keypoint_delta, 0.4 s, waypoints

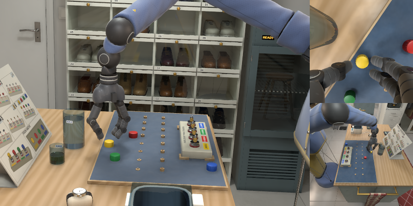R -137 547 1452, 1 100 0, 87 -1 49, 36, tips 0 -30 177, 15 29 178, -15 28 178. Camera 610, 1 29 96, 100 -4 0

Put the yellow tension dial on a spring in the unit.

R499526500504501502497501497t500500500i500500500m500500500
